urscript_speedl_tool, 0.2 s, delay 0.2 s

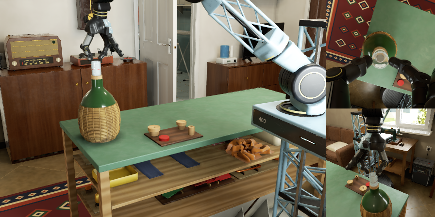R -300 225 1515, -19 96 19, 70 0 72, 33, tips 0 -29 175, 30 119 162, 0 27 178, -30 119 162. Base. Camera 612, 0 30 95, 100 1 0

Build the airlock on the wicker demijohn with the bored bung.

speedl(in_tool([0.009, 0.001, -0.051, -0.01, -0.04, 0.00]), a=5)
rq_move(179)
set_thumb([0.000, -0.039, 0.000])
set_index([0.000, 0.005, -0.004])
set_middle([0.000, 0.037, 0.000])
set_ring([0.000, 0.005, -0.004])
set_base([0.000, 0.000, 0.00])
